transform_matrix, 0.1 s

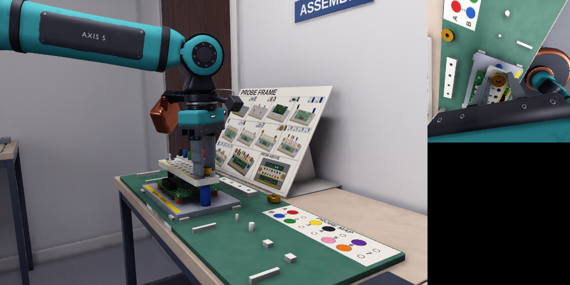R 510 -144 106, 0 0 -100, -87 -50 0, 38. Camera 178 -729 265, 51 84 -16, 85 -52 -3
matrix: 0.499 -0.867 0.004 0.510 -0.867 -0.499 -0.001 -0.144 0.003 -0.003 -1.000 0.106; gripper: 0.038

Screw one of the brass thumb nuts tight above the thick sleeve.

matrix: 0.611 -0.792 0.003 0.510 -0.792 -0.611 0.000 -0.144 0.002 -0.002 -1.000 0.106; gripper: 0.000
